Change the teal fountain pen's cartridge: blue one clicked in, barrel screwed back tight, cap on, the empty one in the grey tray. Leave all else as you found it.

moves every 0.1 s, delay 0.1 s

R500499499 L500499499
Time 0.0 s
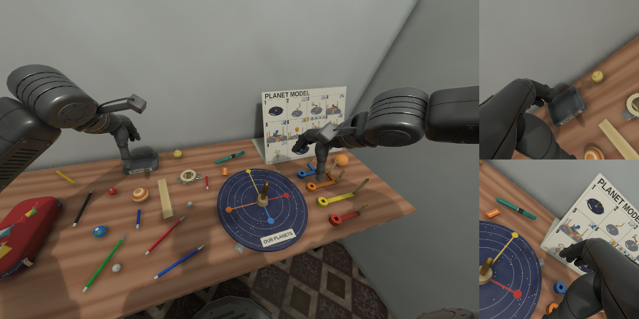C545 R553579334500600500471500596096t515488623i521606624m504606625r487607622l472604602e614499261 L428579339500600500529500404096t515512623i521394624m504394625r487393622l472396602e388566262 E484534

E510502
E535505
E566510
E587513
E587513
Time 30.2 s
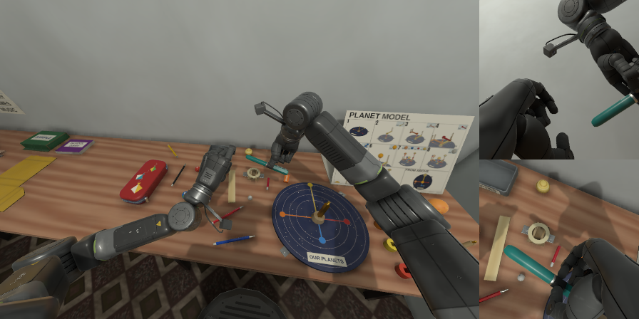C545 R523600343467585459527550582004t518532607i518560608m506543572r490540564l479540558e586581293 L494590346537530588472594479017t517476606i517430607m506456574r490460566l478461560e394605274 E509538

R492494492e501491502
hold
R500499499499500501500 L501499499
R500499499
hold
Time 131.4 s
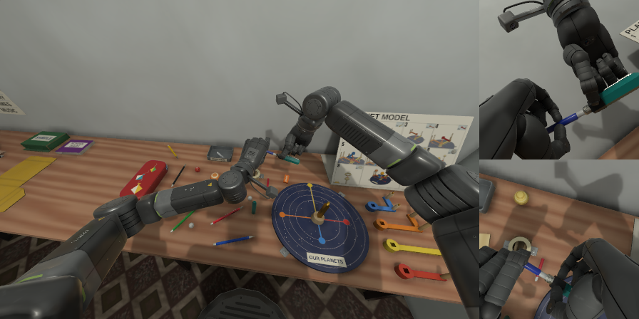C545 R536600355458582461529552580004t518533608i518558608m507545563r490543556l479542551e596565292 L523598364536559572472580447000t518464606i519446608m506455562r490457556l478458551e422600300 E509538

hold
hold
L500498499
Le500497503
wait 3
L501500499t502492496i502509494m500500501
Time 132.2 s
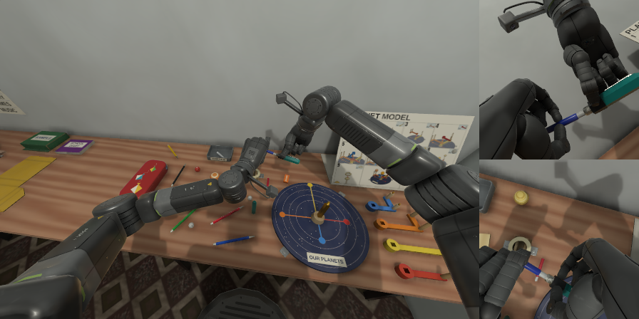C545 R536600355458582461529552580004t518533608i518558608m507545563r490543556l479542551e596565292 L523598364536559572472580447000t518464606i519446609m506455562r490457556l478458551e421599301 E509538

L501502498t503484491i504515489m500501502r500501501l500500501
Lt504477484i505521482
L501500498t504476484i506522482m500500501
L503499498t504476484i506523481m500499499r500499499l500500499
L504499497
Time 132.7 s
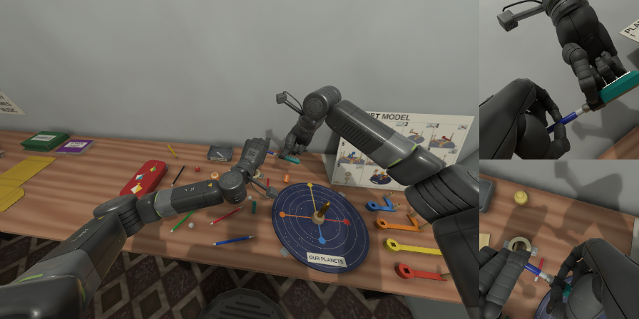C545 R536600355458582461529552580004t518533608i518558608m507545563r490543556l479542551e596565292 L523599364536559572472580448000t518463606i519446608m506455564r490458557l478458552e422600300 E509538

L505499497
L505499496
hold
hold
hold
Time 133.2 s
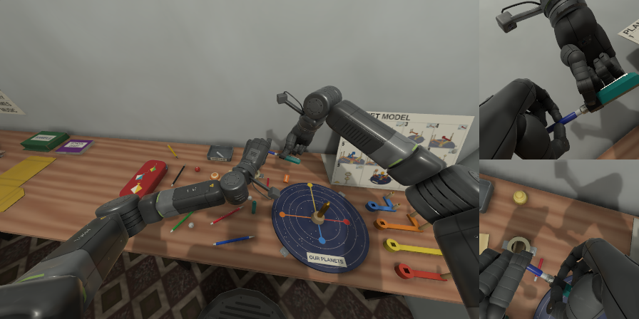C545 R537600355458582461530552580004t518533608i518558608m507545563r490543556l479542551e597565292 L524599364536559572472580448000t517463606i519446609m506455563r490457556l478458551e423600301 E509538

L504500497
Rt502525484 L506500496
L507500495
L507499494
hold
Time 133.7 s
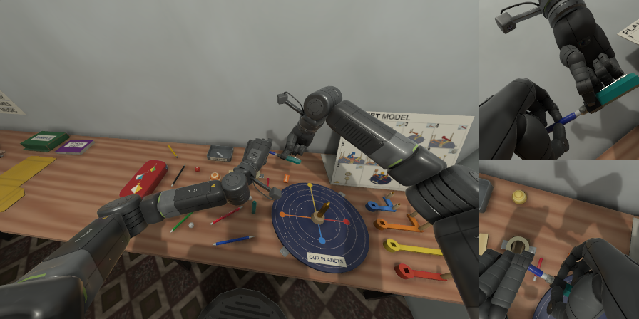C545 R537600355458582461530553580004t518533608i518558608m507545563r490543556l479542551e597565292 L525599363536559572472580447000t517463606i519446609m506455563r490457556l478458551e423601301 E509538

hold
hold
L504500494
L503501493
L503501493
hold
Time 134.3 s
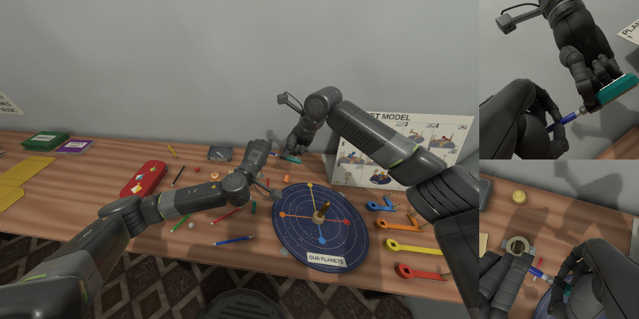C545 R537600355458582461530553580004t517533608i518558608m507545563r490543556l479542551e597565292 L525599363536559572473580447000t517462606i519446609m506455563r490457556l478458551e424601300 E509538

hold
hold
R496498501498500501500 L505500495503501499500
R496498501496500502500 L505500494505501498500
R495497501495499503500 L506500493505501498500
R495497500496499503500 L506500493505501498500
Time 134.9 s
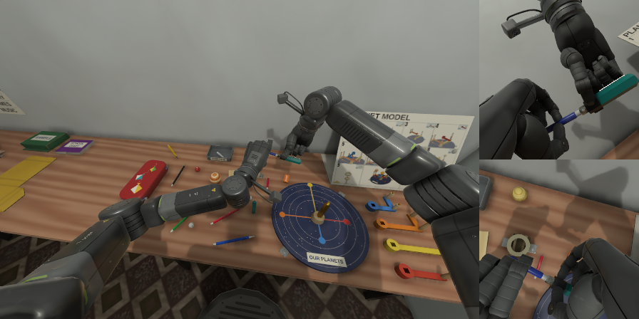C545 R537601355457580458529556577004t516532608i518558608m507545563r490543556l479542551e596565292 L525599362536556575474583451000t517462606i519446609m506455563r490457556l478458551e424602299 E509538

R495497500495499503500 L507500494505501497500
R495497501495499503500 L507500494505502497500
Rt505525483i506477482
hold
hold
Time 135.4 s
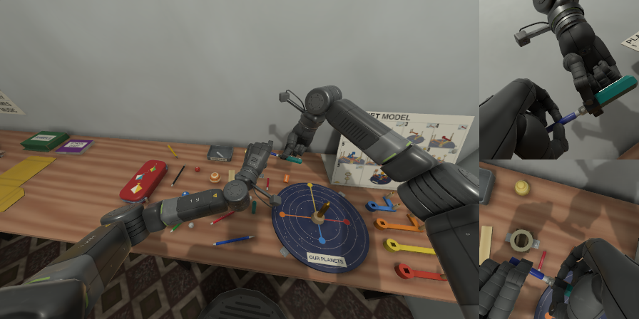C545 R537600354455575452526563573004t515532608i518558608m507545563r490543556l479542551e594565293 L526599362538549578477587457000t516462606i519446609m506455563r490457556l478458551e424605297 E509538

L504500495
L502500496
L500500497e499498501
L499500498e498497501
L498499498e498498500
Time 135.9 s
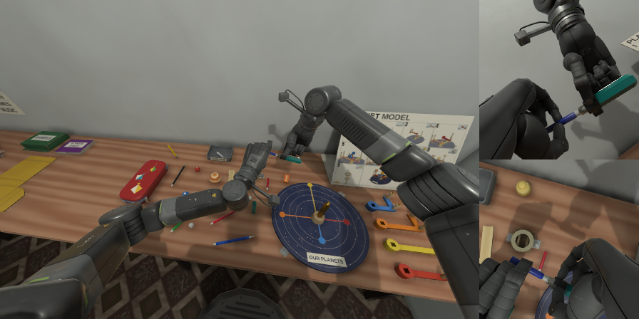C545 R537600355455575452526563574004t516532608i518558608m507545563r490543556l479542551e594565293 L525599362539549578476587457000t517462606i519446609m506455563r490457556l478458551e423605297 E509538

L498499499e498499500
hold
L499500499
hold
hold
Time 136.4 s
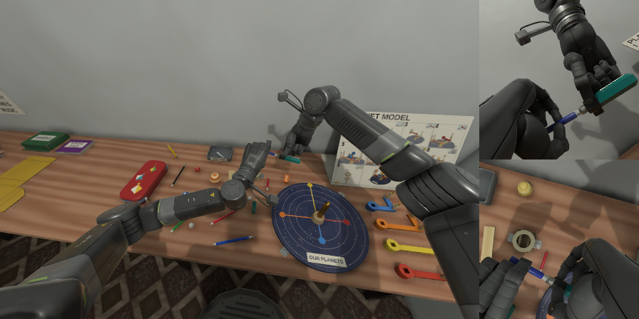C545 R536600355455575452526563574004t516532608i518558608m507545563r490543556l479542551e593565294 L524599363539549578476587457000t517463606i519446609m506455563r490457556l478458551e422604297 E509538

hold
Rt506526482i506478483 L498499499
L497499500
hold
R500499499
hold
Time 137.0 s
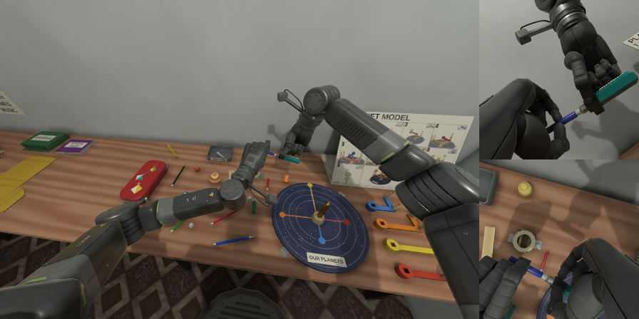C545 R536600355455575452526562574004t518532608i518558608m507545563r490543556l479542551e593565294 L524599363539549578476587457000t518463606i519446609m506455563r490457556l478458551e422604297 E509538

hold
hold
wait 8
Rt504526481i505478484
hold
Lt505477485i506523480
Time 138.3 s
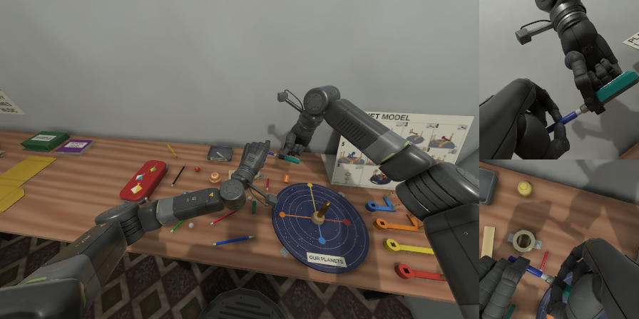C545 R536600355455575452526562574004t518532608i518558608m507545563r490543556l479542551e593565294 L524599363539549578476587457000t518463606i519446609m506455563r490457556l478458551e422604297 E509538

hold
hold
hold
hold
hold
hold
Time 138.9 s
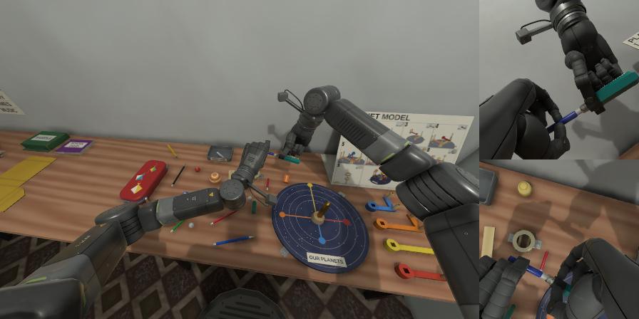C545 R536600355455575452526562574004t518532608i518558608m507545563r490543556l479542551e593565294 L523599363539549578476587457000t518463606i519446609m506455563r490457556l478458551e422604297 E509538

hold
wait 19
Ri505478485
hold
hold
hold
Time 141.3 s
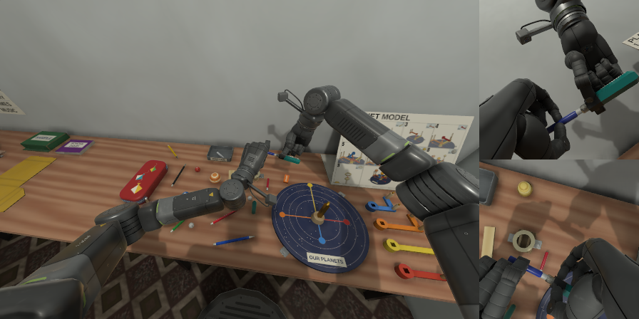C545 R536600355455575452526562574004t518533608i518558608m507545563r490543556l479542551e593565294 L524599363539549578476587457000t518463606i519446609m506455563r490457556l478458551e421604297 E509538

hold
hold
hold
hold
hold
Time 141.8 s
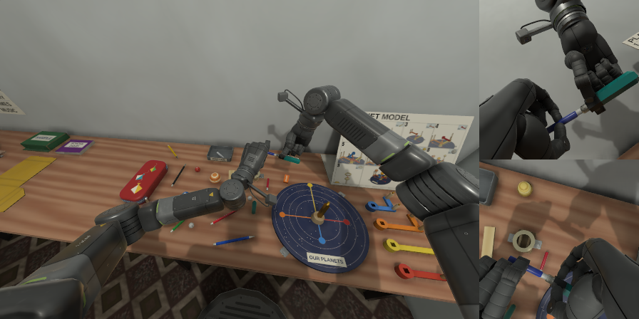C545 R536600355455575452526562574004t518533608i518559609m507545563r490543556l479542551e593565294 L524599363539549578476587457000t518463606i519447609m506455563r490457556l478458551e421604297 E509538

hold
hold
Li506523479
hold
hold
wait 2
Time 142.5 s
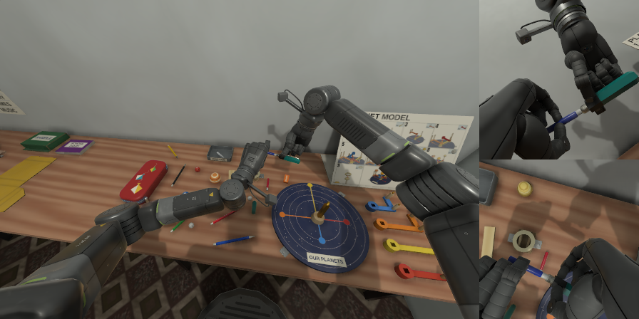C545 R536600355455575452526562574004t518533607i518559609m507545563r490543556l479542551e593565294 L524599363539549578476587457000t518463606i519447609m506455563r490457556l478458551e422604297 E509538

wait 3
L502499500
L504499500
L505500499
L504501496
R498498499500500500500 L504501494
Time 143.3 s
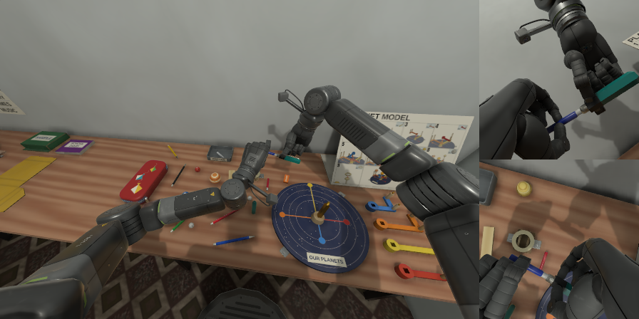C545 R536600355455575452526562574004t518533607i518559609m507545563r490543556l479542551e593565294 L524599363539549578476587457000t518463606i519446609m506455563r490457556l478458551e422604297 E509538

R497498499 L504500493
Ri506477482 L504498494
L504497494
L504496496
hold
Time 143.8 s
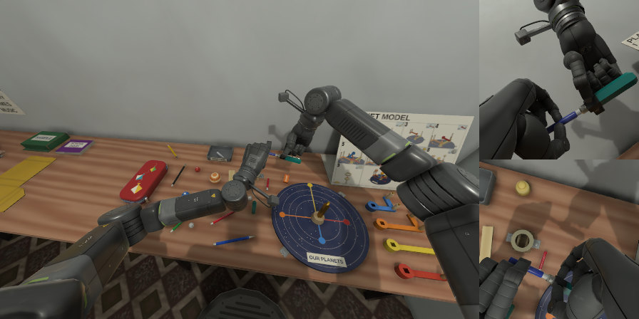C545 R537600355455575452526563573003t518534607i518559609m507545563r490543556l479542551e594565293 L525599362539549578476587457000t518463606i519447609m506455563r490457556l478458551e423605297 E509538

L504497498
L504498499
L504500498
L503501497
hold
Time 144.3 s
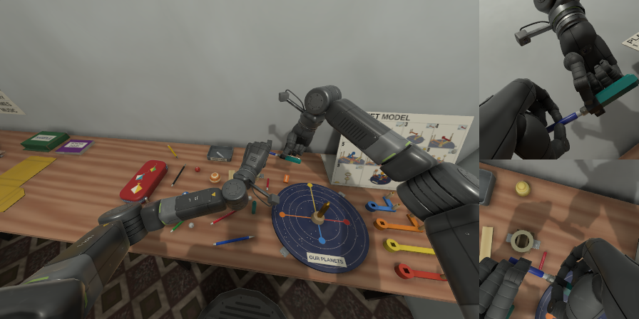C545 R537600355455575452526563573003t518534607i518559609m507545563r490543556l479542551e594565293 L525599363539549578476587457000t518463606i519447609m506455563r490457556l478458551e423605297 E509538

hold
hold
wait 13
Rt504524483
hold
hold
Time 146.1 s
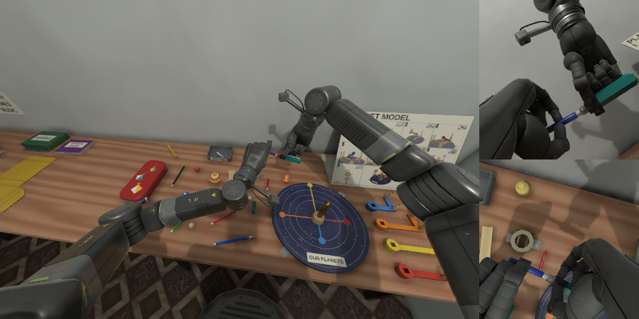C545 R537600355455575452527563573003t518534607i518559609m507545563r490543556l479542551e593565293 L525599363539549578476587457000t518463606i519447609m506455563r490457556l478458551e423605297 E509538

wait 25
Rt504524484i506476481
hold
hold
hold
hold
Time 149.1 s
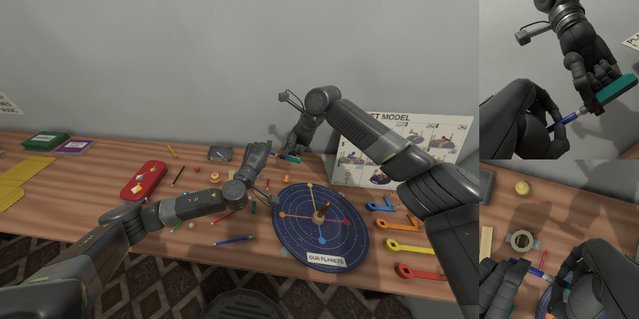C545 R537600355455575452527563573004t518533607i518559609m507545563r490543556l479542551e593565293 L525599363539549578476587457000t518463606i519447608m506455563r490457556l478458551e423605297 E509538

hold
hold
hold
hold
hold
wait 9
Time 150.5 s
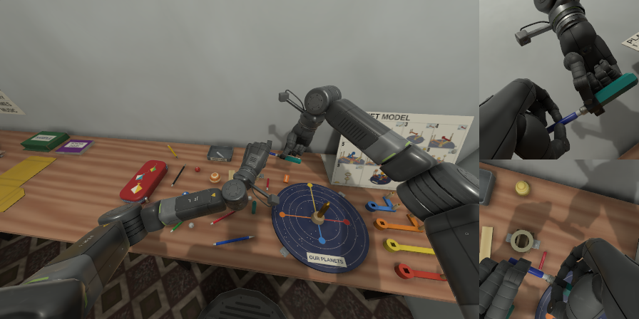C545 R537600355455575452527563573004t518533607i518559609m507545563r490543556l479542551e593565293 L525599363539549578476587457000t518463606i519447608m506455563r490457556l478458551e423605297 E509538

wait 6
L505500497
L507501497
L508502497
L509502496
L508501496
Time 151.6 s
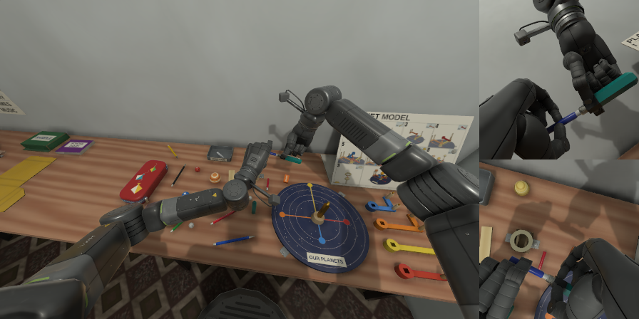C545 R537600355455575452527563573004t518533607i518559609m507545563r490543556l479542551e594565293 L526599363539549578476587457000t518463606i519447608m506455563r490457556l478458551e424605297 E509538

hold
hold
hold
hold
hold
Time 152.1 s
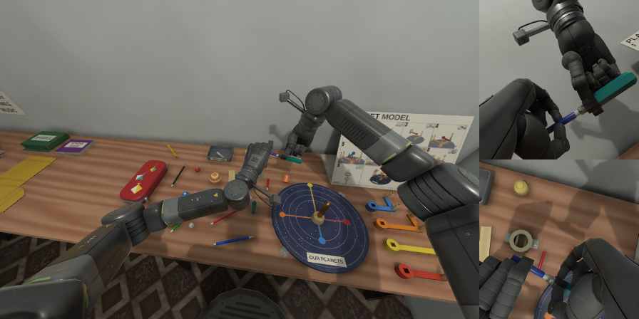C545 R537601355455575452527563573004t517533607i518559609m507545563r490543556l479542551e594565293 L526599363539549578476587457000t517463606i519447608m506455563r490457556l478458551e425606297 E509538

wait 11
L507500494
L508500494
L509501493
L510501493
Rt504524483 Lt504477483i506523481e507500502
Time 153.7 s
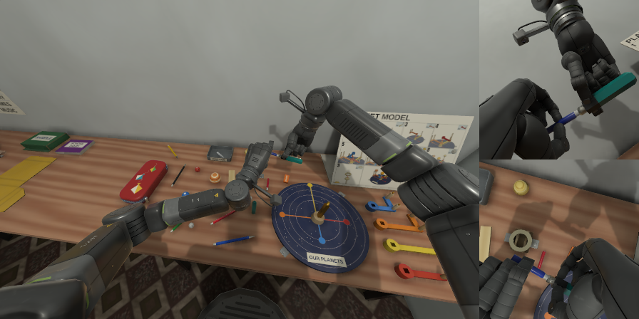C545 R538601355455575452527563573004t517533607i518559609m507545563r490543556l479542551e594565293 L527600363539549578476587457000t517463606i519447608m506455563r490457556l478458551e425606297 E509538

L508500493500501500500
L506500495
hold
hold
L504500496
L502500497
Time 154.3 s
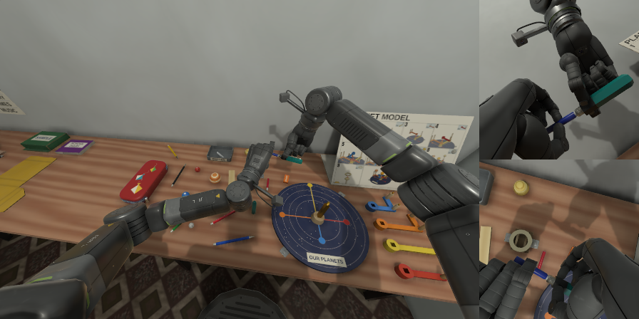C545 R537601355455575452527563573004t516533607i518559609m507545563r490543556l479542551e594565293 L527600363539549578477587457000t517462606i519446609m506455563r490457556l478458551e426605298 E509538

L500500497
L499500498
L497500499
L496500500
L496500501
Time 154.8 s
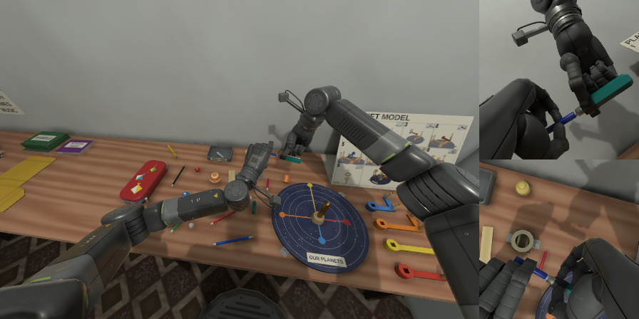C545 R536601355454575452526563573004t517533607i518559609m507545563r490543556l479542551e593565294 L526600363540549578476587457000t517462606i519446609m506455563r490457556l478458551e424605297 E509538

L495500501
L496500501
hold
hold
hold
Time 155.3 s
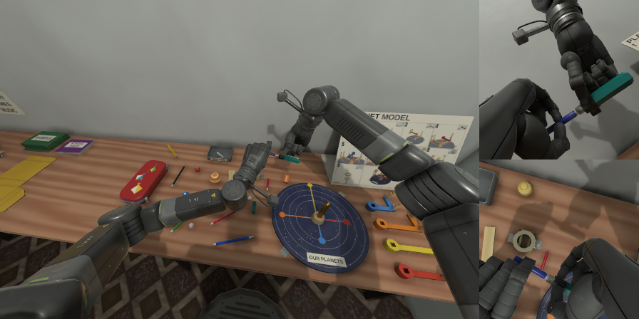C545 R536600355455575452526563574004t518533607i518559609m507545563r490543556l479542551e593565294 L525600363540549578476587457000t518462606i519446609m506455563r490457556l478458551e423605297 E509538

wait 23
Lt502478484
hold
hold
hold
hold
hold
hold
hold
hold
Rt501524483
hold
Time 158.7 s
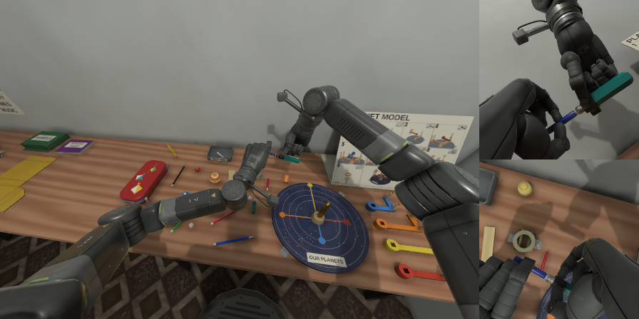C545 R536600355455575452526563574004t518533607i518559609m507545563r490543556l479542551e593565294 L525600363539549578476587457000t518462606i519446609m506455563r490457556l478458551e423605297 E509538

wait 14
Lt501478484i506523479
hold
hold
hold
hold
hold
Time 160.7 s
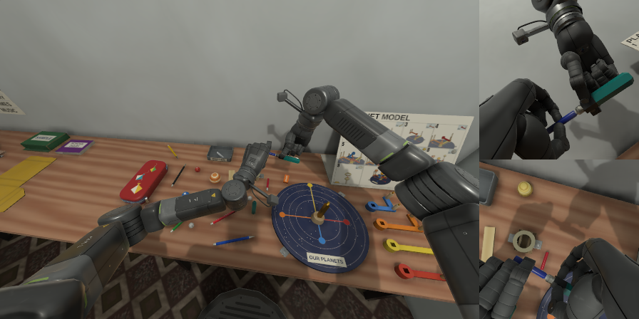C545 R536600355455575452526563574004t517533607i518559609m507545563r490543556l479542551e593565294 L525600363539549578476587457000t518462606i519446609m506455563r490457556l478458551e423605297 E509538

hold
L501500499
L503500498t501481488i505521483m500500499
Lt500486491i504517487
Lt499489493i503515489
Lt499490495i503513491
Lt499491496i502512492
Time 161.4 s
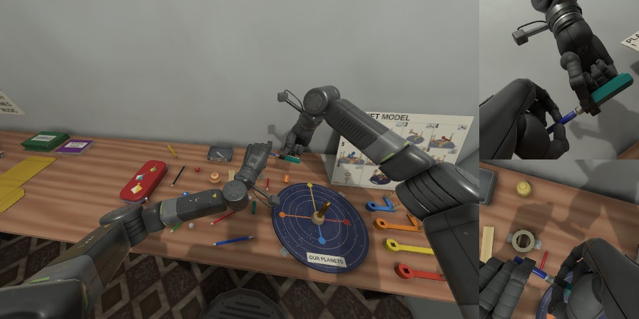C545 R536600355455575452526563573004t517533607i518559609m507545563r490543556l479542551e593565294 L525600363539549578476587457000t517463606i519447609m506455562r490457556l478458551e424606297 E509538

Lt499492496i502511493
Lt499492496i502510493
Lt499493496i501509494
Lt500495498i501507496
Lt500498499i501503499
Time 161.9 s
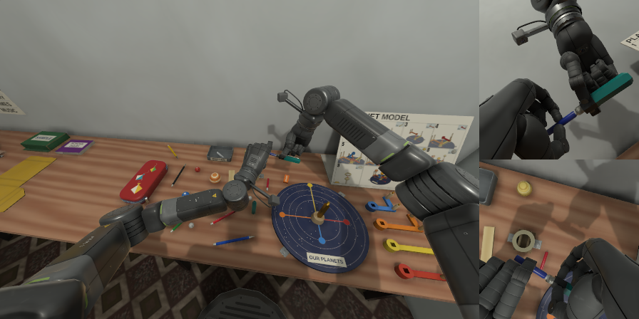C545 R536600355455575452526563573004t517533607i518559609m507545563r490543556l479542551e593565294 L525600363539549578476587457000t517464606i519447609m506455562r490457556l478458551e424605297 E509538

Lt500501500i501500500
Lt500501500i500499500
Lt500502500i500498500
Lt500503500i500498499
Lt500506500i500493499m500501502r500501501l500501501
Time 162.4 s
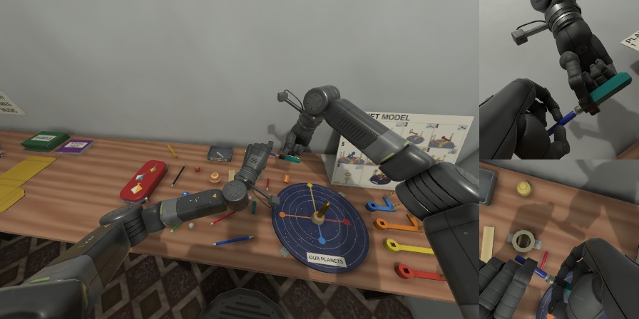C545 R536600355455575452526563573004t517533607i518559609m507545563r490543556l479542551e593565294 L526600363539549578476587457001t517465606i519445609m506455562r490457556l478458551e424606297 E509538

Lt500506501i498490499m500501506r500500503
Lt500502500i498492499m500500507r500501504l501502505
Lt501499500i499497500m500500506r500503504l501501504
Lt500502500i499498500m500500506r500502506
L498496496t500508501i499493500m500501505r500500504l501501503
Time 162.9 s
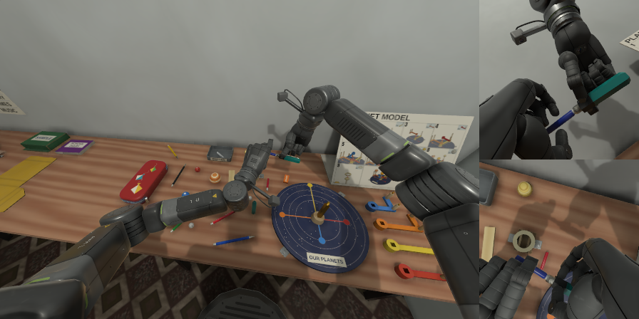C545 R536600355455575452526563574004t517533607i518559609m507545563r490543556l479542551e593565294 L526600363539549578476587457010t517470607i518435608m506455569r490458560l478461555e424606297 E509538

L495494493t499511500i498491499r500499504l501501503
L489492493497500502500i499492500r500500502e488491503
R501499499 L483491496493500504500l500500502e483484506
R509499498 L477491502489500506500i500499500r500501501e478475509
R517499497 L474494506486500507500e477471510
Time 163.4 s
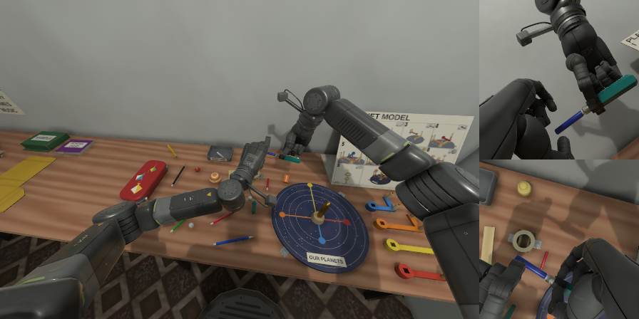C545 R536600355455575452526563574004t517533607i518559609m507545563r490543556l479542551e594565293 L521597361537555574473583452025t516481607i516425608m506456574r490459565l479461559e417600298 E509538

R515499497 L478497501484500508500e481470510
L485502491483500509500e488475509
L493505480483500509500e496481509
L497508473483500509500e501485509
L500509470483500509500
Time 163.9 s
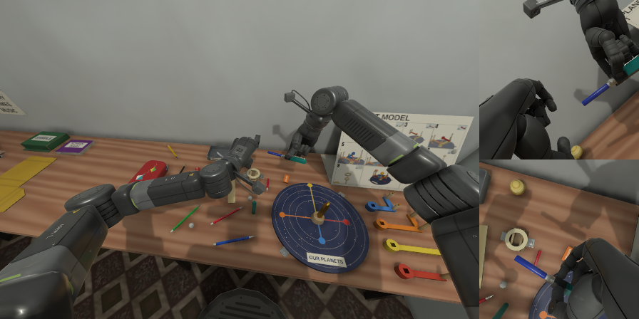C545 R541600354455575452526563574004t517533607i518559609m507545563r490543556l479542551e596565292 L512599358529577558464564433025t516481607i516426607m506456574r491460566l479461559e411590302 E509538

L501510469483500509500
L501510469482500509500
L500509470483500509500
L500509471483500509500e512492509
L500510470483500509500e513493509
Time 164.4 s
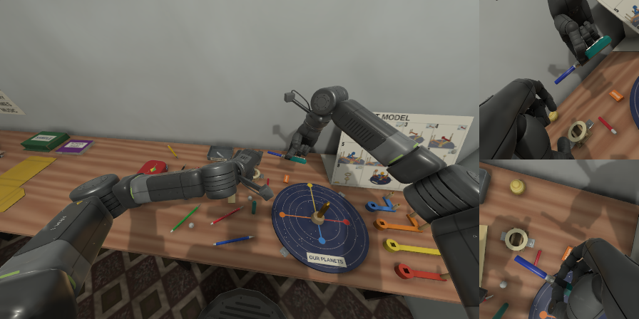C545 R541600354455575452526563574004t517533607i518559609m507545563r490543556l479542551e596565292 L512605342515594531456535417025t516481607i516426607m506456574r491460566l479461559e416586306 E509538

L501510470483500508500e514495508
L501510472484500508500
L500507479487500506500
L500504485491500505500
L499502492
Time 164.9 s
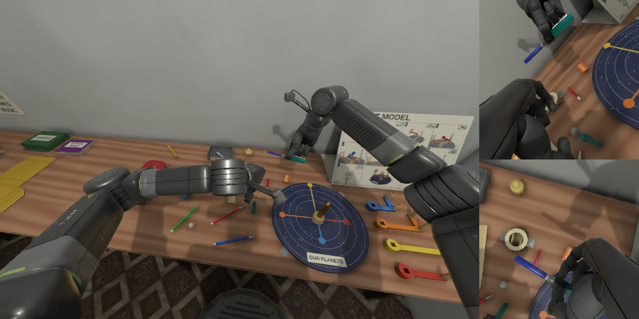C545 R541600354455575452526563574004t517533607i518559609m507545563r490543556l479542551e596565292 L511610327502600504453505412025t516481607i516426607m506456574r491460566l479461559e422583310 E509538

hold
hold
L500499499
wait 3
L501499499
hold
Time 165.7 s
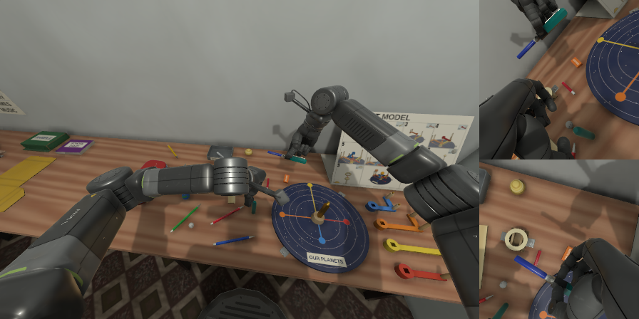C545 R541600354455575452526563574004t517533607i518559609m507545563r490543556l479542551e596565292 L511611325500600500453500412025t516481607i516426607m506456574r491460566l479461559e423583310 E509538

hold
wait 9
Lt501501504i500496506m499500505
Lt502509513i501487515m499495523
Lt500520516i503476516m498472544
Lt499527512i505476510m499448544
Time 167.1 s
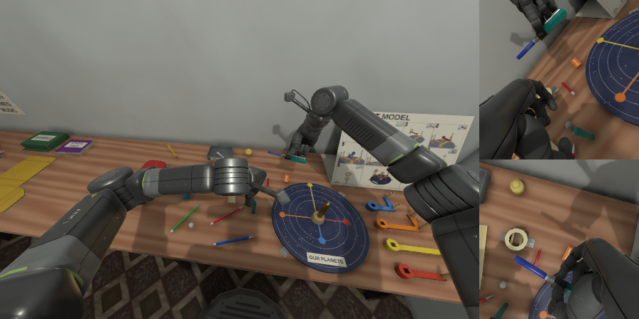C545 R541600354455575452526563574004t517533607i518559609m507545563r490543556l479542551e596565292 L512611325500600500453500412029t517483612i516420615m506457581r491460566l479461559e424584310 E509538

Lt499522505i505486504m500448528
Lt499513500i505496501m503464508
Lt499505499i503497499m502481500
hold
hold
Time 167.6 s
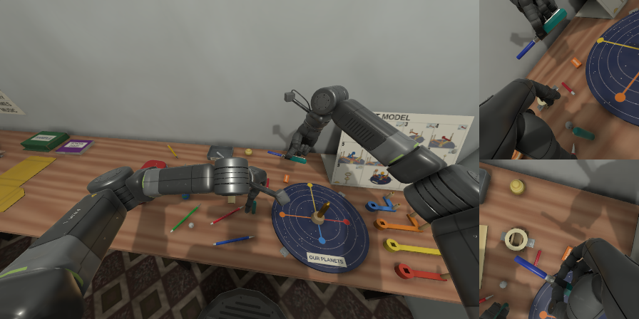C545 R541600354455575452526563574004t517533607i518559609m507545563r490543556l479542551e596565292 L512611325500600500453500412096t516512623i523398625m506398625r491460566l479461559e424584310 E509538

Lm500499500
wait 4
L499505500t499495501i500503500m500506500
L499510500t499490502i500508500m500512501
L499514499t500489501i500508499m500513500
L500514499t500487500m500512500
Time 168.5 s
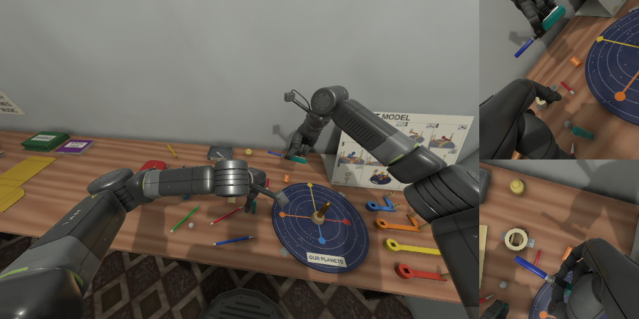C545 R541600354455575452526563574004t517533607i518559609m507545563r490543556l479542551e596565292 L511613325500600500453500412092t515508624i523403627m506399625r491460566l479461559e423585309 E509538

L500512499t500489500i501506499m500512500
L499509500t500489500i501511500m500512500
L499507500t500487500i500513500m500512500
L500507499t500489500i500512500m500512500
L500507499t500490500i500512500m500512500
